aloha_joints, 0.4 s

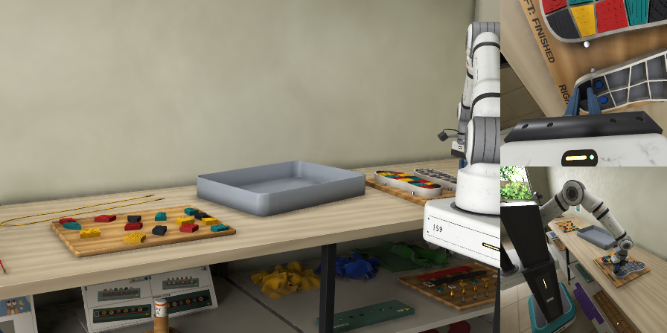R joints 133 49 84 0 46 -117, -364 -455 61, 0 -1 -100, -28 -96 1, 13. Torso joints 507. Base. Camera 1260 1004 492, -48 -86 -19, -87 48 1
[2.322, 0.859, 1.469, 0.005, 0.810, -2.045, 0.12, 0.507, 0.000, 0.000, 0.000]

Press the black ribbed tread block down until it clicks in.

[2.312, 0.816, 1.491, 0.004, 0.824, -2.016, 0.40, 0.506, 0.000, 0.000, 0.000]
